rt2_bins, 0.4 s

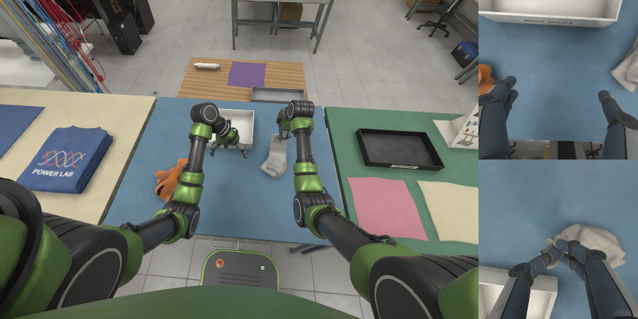R 685 -145 889, -2 -1 -100, -95 -32 2, 0, tips 0 -5 145, 12 5 146, -12 5 147. L 541 92 922, -1 0 -100, -4 -100 0, 126, tips 0 72 145, 12 -71 147, -12 -71 146. Base. Camera 103 6 1601, 52 5 -85, 9 -100 0

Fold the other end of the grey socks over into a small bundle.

0 68 136 139 128 123 138 255 128 128 128 128 128 128 128 128 128 128 128 128 128 128 128 1 128 128 128 128 128 128 128 128 128 128 128 128
